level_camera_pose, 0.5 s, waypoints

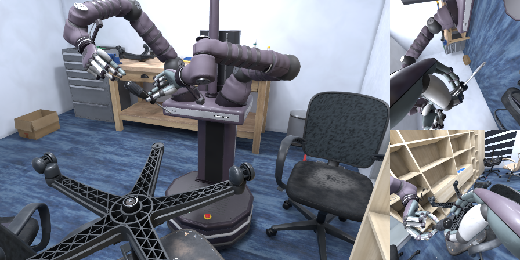R -265 188 896, 76 64 -1, -2 1 -100, 46, tips 15 12 140, 24 72 141, 6 72 141, -9 32 70, -22 31 62. L -165 270 890, -88 48 0, 1 1 -100, 15, tips 16 -26 139, 24 -55 140, 7 -57 140, -9 -37 57, -23 -35 52. Camera 1370, 0 41 91, 100 0 0
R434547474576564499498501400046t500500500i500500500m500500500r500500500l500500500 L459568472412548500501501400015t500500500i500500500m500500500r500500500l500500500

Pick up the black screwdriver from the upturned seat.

R434547474577564500500500400045 L457566474412547500500500400000t502470488i496517492m498517491l500501501
